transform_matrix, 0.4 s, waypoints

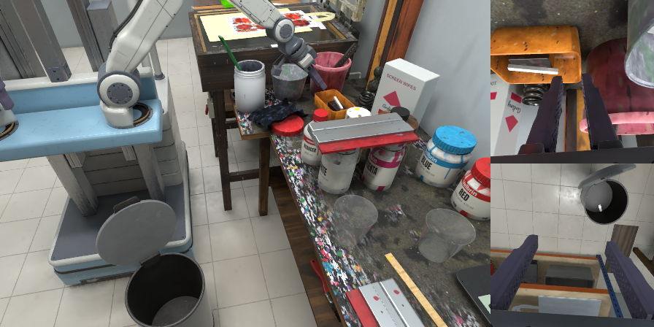R 545 10 1008, 0 0 -100, 0 100 0, 80. L 215 786 787, -4 62 -78, -98 -16 -7, 22. Camera 1087 389 1285, -73 12 -67, 18 98 -2
right matrix: -1.000 0.000 0.000 0.545 0.000 1.000 0.000 0.010 0.000 0.000 -1.000 1.008; gripper: 0.080
left matrix: 0.170 -0.984 -0.045 0.215 -0.769 -0.161 0.618 0.786 -0.616 -0.071 -0.785 0.787; gripper: 0.022

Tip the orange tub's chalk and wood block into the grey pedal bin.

left matrix: 0.170 -0.984 -0.045 0.208 -0.769 -0.161 0.619 0.801 -0.616 -0.070 -0.784 0.746
